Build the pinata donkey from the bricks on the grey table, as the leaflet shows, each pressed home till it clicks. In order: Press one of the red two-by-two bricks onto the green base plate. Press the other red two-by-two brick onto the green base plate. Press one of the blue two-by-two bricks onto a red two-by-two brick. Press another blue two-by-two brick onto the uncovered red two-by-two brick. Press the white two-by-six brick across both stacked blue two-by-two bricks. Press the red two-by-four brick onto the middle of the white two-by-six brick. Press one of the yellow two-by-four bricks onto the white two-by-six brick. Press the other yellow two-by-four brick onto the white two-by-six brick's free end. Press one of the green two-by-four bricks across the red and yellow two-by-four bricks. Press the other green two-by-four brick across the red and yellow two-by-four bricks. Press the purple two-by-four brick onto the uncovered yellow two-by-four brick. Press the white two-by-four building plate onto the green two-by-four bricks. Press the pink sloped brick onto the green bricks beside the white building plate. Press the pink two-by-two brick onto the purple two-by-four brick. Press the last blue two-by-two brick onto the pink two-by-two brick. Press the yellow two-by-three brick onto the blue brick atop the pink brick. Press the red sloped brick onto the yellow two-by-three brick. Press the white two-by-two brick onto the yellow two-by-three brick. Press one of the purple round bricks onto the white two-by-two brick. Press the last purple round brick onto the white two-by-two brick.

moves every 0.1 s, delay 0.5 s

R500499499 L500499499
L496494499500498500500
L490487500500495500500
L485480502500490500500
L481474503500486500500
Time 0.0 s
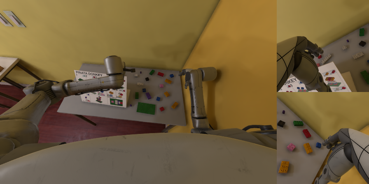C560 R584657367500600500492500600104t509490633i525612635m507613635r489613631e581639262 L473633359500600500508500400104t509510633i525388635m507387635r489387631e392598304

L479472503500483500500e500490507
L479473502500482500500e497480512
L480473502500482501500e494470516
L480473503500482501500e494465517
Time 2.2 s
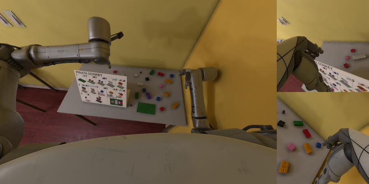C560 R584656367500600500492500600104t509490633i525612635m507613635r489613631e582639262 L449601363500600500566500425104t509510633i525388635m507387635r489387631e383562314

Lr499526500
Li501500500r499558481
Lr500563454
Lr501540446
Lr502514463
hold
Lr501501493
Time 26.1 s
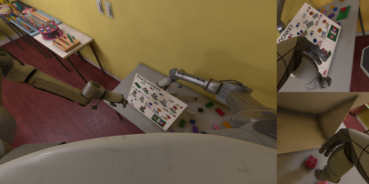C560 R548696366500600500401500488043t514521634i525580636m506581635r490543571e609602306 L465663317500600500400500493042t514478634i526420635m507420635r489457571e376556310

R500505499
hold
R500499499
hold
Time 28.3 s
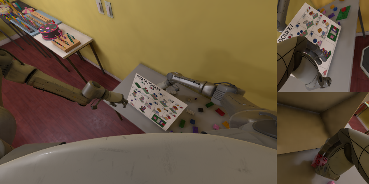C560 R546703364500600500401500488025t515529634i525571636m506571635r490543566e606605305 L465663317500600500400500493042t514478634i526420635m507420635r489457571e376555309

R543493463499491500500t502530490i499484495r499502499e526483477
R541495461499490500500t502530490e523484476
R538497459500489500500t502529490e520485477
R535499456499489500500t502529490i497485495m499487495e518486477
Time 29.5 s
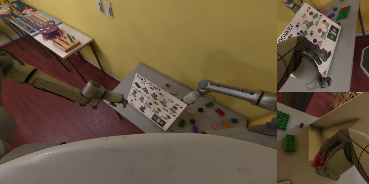C560 R590687323500600500410500457026t515529634i525570636m507571635r489546560e642581277 L465663317500600500400500493042t514478634i526420635m507420635r489457571e375556310

R488510446499489499500t503531489
R483512448499490499500t503532489i497483494m499485494
R479515453500491500500t503531489
R477517459500493500500t503531489
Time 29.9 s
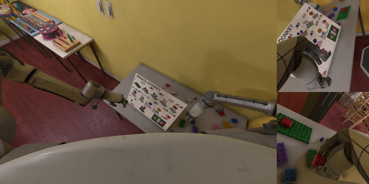C560 R596689300500600500419500442026t515529634i526570636m507571635r489546560e647576267 L465663317500600500400500493042t514478634i526420635m507420635r489457571e375555310

R480518470500495500500t503531488m499486494
R487518482500496500500t503532488
R494511492t503532488m499485494
Rt503533488
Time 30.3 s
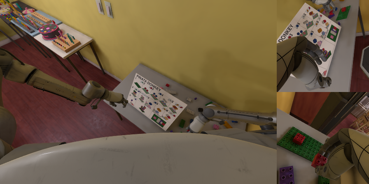C560 R592694278500600500429500430026t515529634i526570636m507571635r489546560e648577260 L465663317500600500400500493042t514478634i526420635m507420635r489457571e375555310

Rt503533488i498482494
Rt503533488
R499499499t503533488
Rt503532488i497483494
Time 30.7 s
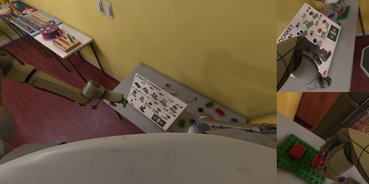C560 R585702265500600500435500424026t515529634i525570636m507571635r489546560e645586256 L465663317500600500400500493042t514478634i526420635m507420635r489457571e376555310

Rt503532488
R499500500t503532488
Rt503532488
Rt503533488
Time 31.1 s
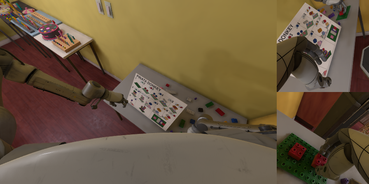C560 R584703264500600500436500423026t515529634i526570636m506571635r489546560e645587256 L465663317500600500400500493042t514478634i526420635m507420635r489457571e375555310

R499499499t503533488
Rt503533488
R500500500500501500500t503533488
R501503500499502500500t503532488
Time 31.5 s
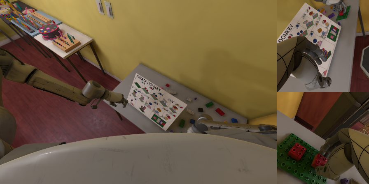C560 R584703265500600500436500423026t515529634i525570636m506571635r489546560e645587256 L465663317500600500400500493042t514478634i526420635m507420635r489457571e375555310

R500506500499502499500t503532488
R500506500t503532488
R499503500t503533488
Rt503533488i498482494
Rt503533488
Rt503533488
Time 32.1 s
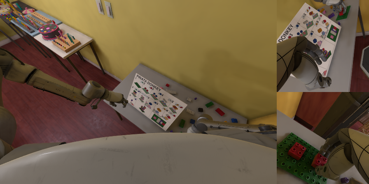C560 R584704265500600499435499424026t515529634i525570636m506571635r489546560e645587256 L465663317500600500400500493042t514478634i526420635m507420635r489457571e376555310

Rt502533488
Rt502532488
R500498499t502532488
R500497499t502532488i498483494
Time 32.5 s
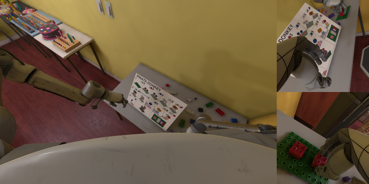C560 R585705265501600499434500425026t515529634i525570636m506571635r489546560e644588256 L465663317500600500400500493042t514478634i526420635m507420635r489457571e376556310

R500498500t502532488
R500500500t502532488
R500502499t502532488
R500503499t502532488
Rt502532488m500486494
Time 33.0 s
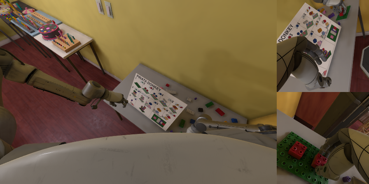C560 R585705265501600499434500425026t515529634i526570636m506571635r489546560e644588256 L465663317500600500400500493042t514478634i526420635m507420635r489457571e376555310

Rt502533488i497483494
Rt503534487
R500501499t503534487
R500501498500501500500t503534487m499485494
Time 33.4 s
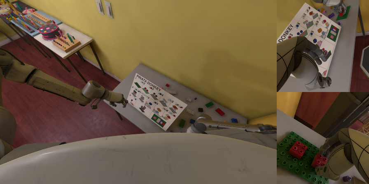C560 R585705265501600499434500425026t515528634i526570635m506571635r489546560e644588256 L465663317500600500400500493042t514478634i526420635m507420635r489457571e376555310

R499500498500502500500t503534487
R499500498500502500500t503534487
R499501498t503534487
Rt503534487
Rt503534487
Rt503534487
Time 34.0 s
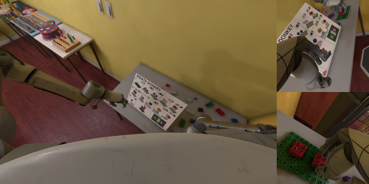C560 R585705265501600499433499426026t515529634i526570635m507571635r489546560e644588256 L465663317500600500400500493042t514478634i526420635m507420635r489457571e376556310

Rt503534487
Rt503534487m499486494
R500502499t503534487
R500505499t503534487
R500507498t503534487
R501508498t503534487
R501509499t504536486i497482494m498484493
Rt504536486
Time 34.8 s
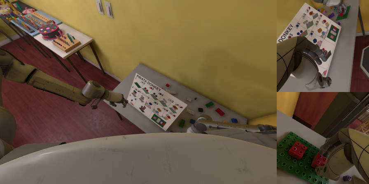C560 R585705265501600499432500427026t515528634i526570635m507571635r489546560e644588255 L465663317500600500400500493042t514478634i526420635m507420635r489457571e375555310

Rt504537486m499483493
Rt504537485
Rt504538485
R501505499t502520495i499490498m499491497
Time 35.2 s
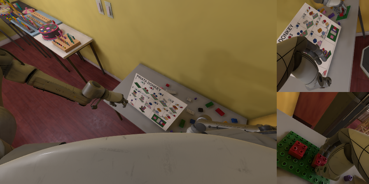C560 R585706265501600499432499427026t515528634i526569635m508570635r489546560e644589256 L465663317500600500400500493042t514478634i526420635m507420635r489457571e376556310

R500499499t500499500i500499500m499500500
R499496499i500501500m499500500
Rm500500499
Rt500501500i500501500m500501500
Rt500500499i500501500
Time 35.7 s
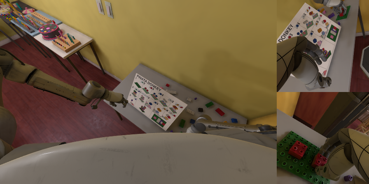C560 R585706265501600499432499426025t515528634i525570635m507570635r489546560e644589256 L465663318500600500400500493042t514478634i526420635m507420635r489457571e376556311

R500493499t499496500i500505500m500505500
R500483499t499493500i500509500m500510500r500498505
R506473501500496499500t499494500m500508500r500499506
R518468505500489499500t500498500m500504500r500499506
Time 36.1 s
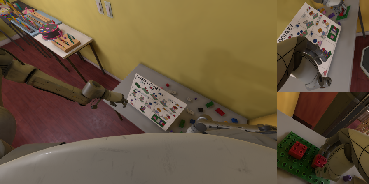C560 R584705265501600499432499426030t514526634i526571635m507572635r489546560e644588255 L465663317500600500400500493042t514478634i526420635m507420635r489457571e375555310

R529469509499484499500r500499506
R535476511499482499500
R538484512499481498500r501499504
R537489511499481498500
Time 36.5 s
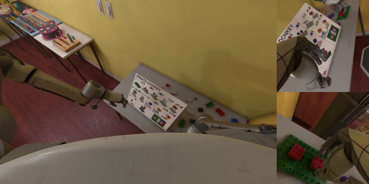C560 R585701265501600499433500426041t514521634i526578636m507579635r489545563e645586255 L465663317500600500400500493042t514478634i526420635m507420635r489457571e375555310

R536491510499481498500
R535492510499481497500
R533494510499481497500
R532495510499481497500
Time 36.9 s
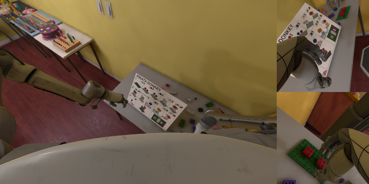C560 R598689269503600499452500413045t514520634i526581636m507581635r489544570e649574259 L465663317500600500400500493042t514478634i526420635m507420635r489457571e376555310

R531496510500481497500
R531496509500481498500
R530496508500481498500
R530497508501481497500
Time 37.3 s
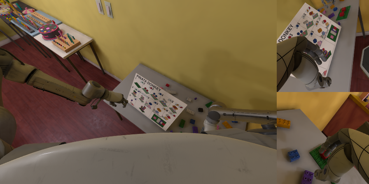C560 R613686274506600499478500403044t514520634i526581636m507581635r490544571e650568263 L465663317500600500400500493042t514478634i526420635m507420635r489457571e375555310

R530498509501481497500
R530498509501481497500
R529498509501481498500
R529498508501481498500
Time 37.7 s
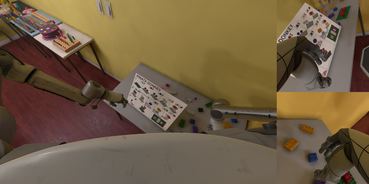C560 R627684278508600500506499400044t514520634i526581636m507581635r490544571e650565264 L465663317500600500400500493042t514478634i526420635m507420635r489457571e375555310

R529498508502481498500
R530499508502482498500
R531499508502482498500
R531500508502481498500
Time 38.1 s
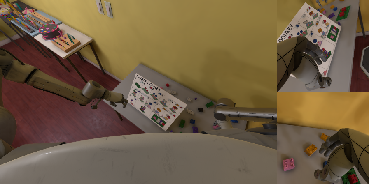C560 R640684283511599504533500406044t514520634i526581636m507581635r490544571e650563264 L465663317500600500400500493042t514478634i526420635m507420635r489457571e375555310

R531500508502481498500
R532500508502481498500
R534501509502481498500
R535502509503481498500e500498500
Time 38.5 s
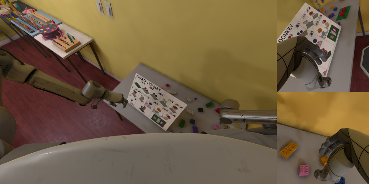C560 R653683287511599508558500418044t514520634i526581636m507581635r490544571e651561263 L465663317500600500400500493042t514478634i526420635m507420635r489457571e375555310

R536504510503481499500e499496507
R537505511503481499500e499498509
R538509511502482499500e498504508
R540512511502482499500e497512508
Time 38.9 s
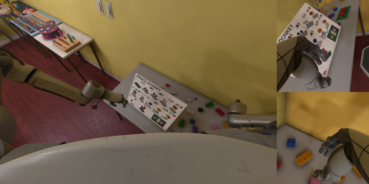C560 R667684291511599513578500438044t514520634i526581636m507581635r490544571e652559260 L465663317500600500400500493042t514478634i526420635m507420635r489457571e375555310

R534516509502485500500e496518507
R522519505502489500500e495522507
R511515502502493500500e496519505
R503507500
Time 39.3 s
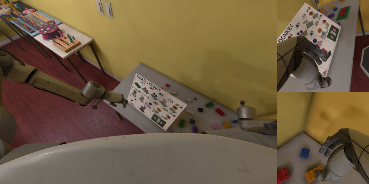C560 R683686297508598518592500462044t514520634i526581636m507581635r490544571e651557262 L465663317500600500400500493042t514478634i526420635m507420635r489457571e375555310

hold
hold
hold
R502502502
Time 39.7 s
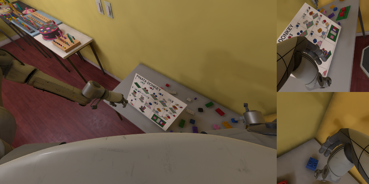C560 R695694301504598521598500481044t514520634i526581636m507581635r490544571e650564265 L465663317500600500400500493042t514478634i526420635m507420635r489457571e375556310

R505506504e496509508
R506511504e494514511
R505514503500499499500e493519511
R502517502e491520512
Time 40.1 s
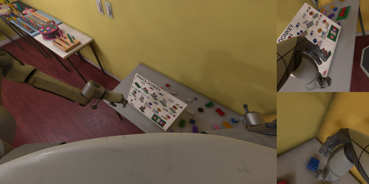C560 R696695301503597522598500483044t514520634i526581636m507581635r490544571e649566265 L465663317500600500400500493042t514478634i526420635m507420635r489457571e375556310

R501518500e490520511
R500515499e492519507
R499510499e494513506
hold
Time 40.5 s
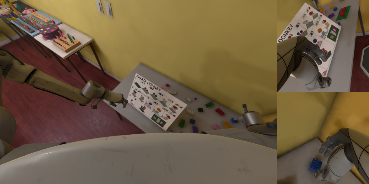C560 R698699302503597522598501483044t514520634i526581636m507581635r490544571e648569268 L465663317500600500400500493042t514478634i526420635m507420635r489457571e375556310

hold
hold
hold
R500499499
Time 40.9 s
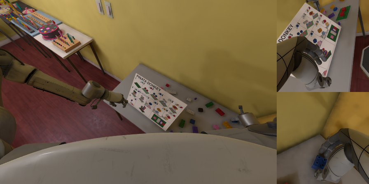C560 R699706303504597522599500483044t514520634i526581636m507581635r490544571e645578271 L465663317500600500400500493042t514478634i526420635m507420635r489457571e375556310

hold
Rt501503500i500496500m500497500
R500500499t501507500i500492500m500493500
Rt502510500i500490500m500490500
R499500498t502511500i500494500m500490500
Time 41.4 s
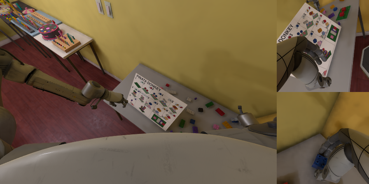C560 R699707303504597522599500483044t514520634i526581636m507581635r490544571e644579272 L465663317500600500400500493042t514478634i526420635m507420635r489457571e375555310

Rt500503500i500494500m500495500
R499500499t500505499i499495499m500497499
Rt502520494i498488497m499491496r500500497
Rt504535487i497483494m499485493
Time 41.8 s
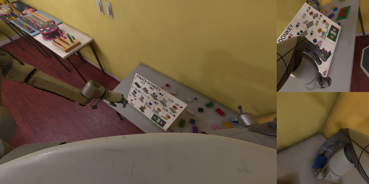C560 R699707303504597522599500483035t514525634i526575636m507576635r490544571e644579272 L465663317500600500400500493042t514478634i526420635m507420635r489457571e375555310

Rt504538484i497481493m499483492r500500497
R499493499t504539484i497479493m499481492r500500497
R499483499t504538484r500500497
R494472496500501500500t504538484i498479492m500481492r500500497
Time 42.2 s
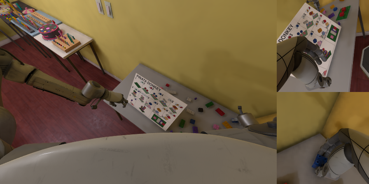C560 R699707303504597522599500483028t515527634i526571636m507572636r490544571e644580272 L465663317500600500400500493042t514478634i526420635m507420635r489457571e375555310

R483465491500503500500t504537484m500482492r500500497
R470465486500505500500t503535486i498480493m500482493r500501497
R459473481500506501500t503534487i497481494m499483493r500501497
R452481477500506501500t503533487i497482494m499484493r499501497
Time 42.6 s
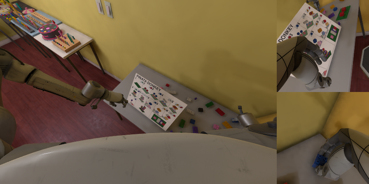C560 R699706303504597522599500483026t515530634i525571636m506571635r490544567e644579272 L465663317500600500400500493042t514478634i526420635m507420635r489457571e375555310

R449487476500507500500t503532488i497483494
R449491476500508500500t502530489m500485494r499501498
R448493475500508501500t502529489r500502499
R449495475500508501500t502529490i498484495
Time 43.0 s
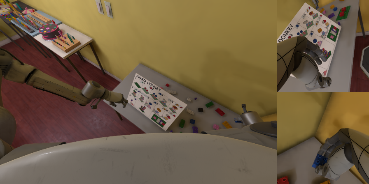C560 R690692299506597522598499478026t515529634i526570636m507571635r490544563e648563272 L465663317500600500400500493042t514478634i526420635m507420635r489457571e375555310

R448496475500508500500t502530490
R447498475500509500500t502532488i498483494
R448499475500509500500t503532488
R448500476500509501500t503532488
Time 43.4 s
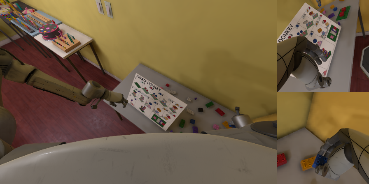C560 R670687289508597521595499468026t515529634i525571636m507571635r489545561e650555270 L465663317500600500400500493042t514478634i526420635m507420635r489457571e375555310

R448501476500508501500t503533487i497482494m499484493
R447502475500508500500t503534487
R448504475500508500500t503534487
R449505475500508500500t503534487
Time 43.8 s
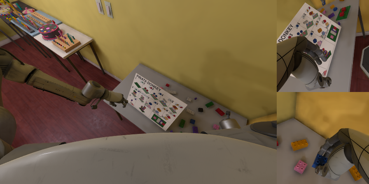C560 R648686279510597520590500457026t515529634i526570636m507571635r489547560e650558270 L465663317500600500400500493042t514478634i526420635m507420635r489457571e375555310

R449507476500508500500t503534487
R450511477500507500500t503534487
R453516478500506500500t503534487
R463519482500505500500t503534487
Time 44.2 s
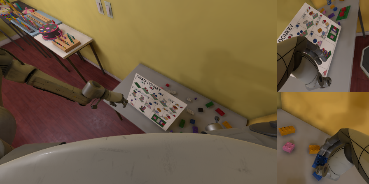C560 R627686268512597519584500446026t515529634i526570636m508571635r489547560e647568272 L465663317500600500400500493042t514478634i526420635m507420635r489457571e375555310

R477521488t503534487
R488516493500502501500t503534487
R495508498t503534487
Rt503534487
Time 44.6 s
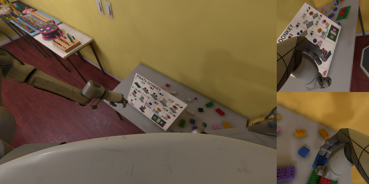C560 R606690258514597518578500437026t515529634i526570636m508571635r489547560e641585274 L465663317500600500400500493042t514478634i526420635m507420635r489457571e376555310

R500499499t503534487
Rt503533487
Rt503533487
Rt503534487
